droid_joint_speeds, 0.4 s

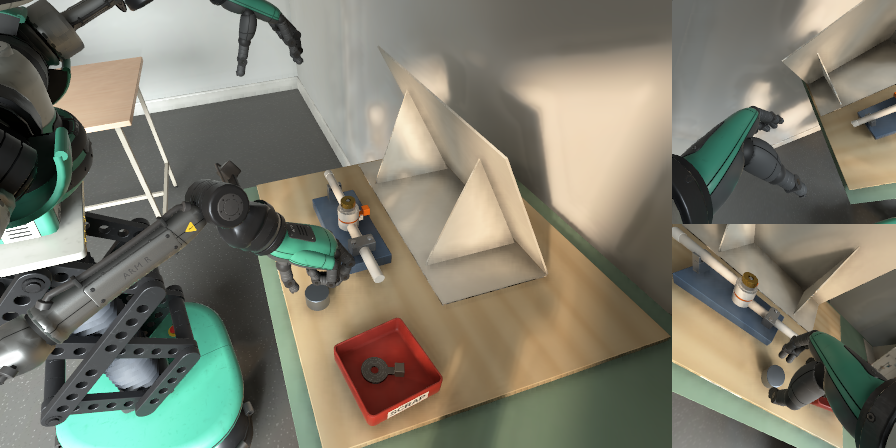R joints 128 114 -120 132 60 -65 34, 399 -412 62, -1 0 -100, 99 -16 -1, 50, tips 15 15 124, 23 79 126, 6 80 125, -10 40 66, -21 39 59. L joints 115 19 -79 98 71 -96 77, 495 -41 261, 0 0 -100, -100 0 0, 96, tips 15 12 123, 21 -106 124, 4 -106 125, -13 -107 122, -28 -104 102. Torso joints 221. Camera 268 -786 533, 31 67 -67, 89 -46 -5

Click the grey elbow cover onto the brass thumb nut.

[-0.01, 0.01, -0.01, 0.00, -0.01, 0.02, 0.00, 0.48, 0.000, 0.000, 0.000, 0.000, 0.000, 0.000, 0.000, 0.000, 0.000, 0.000, 0.000, 0.000, 0.000, 0.000, 0.000, 0.00, 0.00, 0.00, 0.00, 0.00, 0.00, 0.00, 0.00, 0.000, 0.000, 0.000, 0.000, 0.000, 0.000, 0.000, 0.000, 0.000, 0.000, 0.000, 0.000, 0.000, 0.000, 0.000, 0.000]
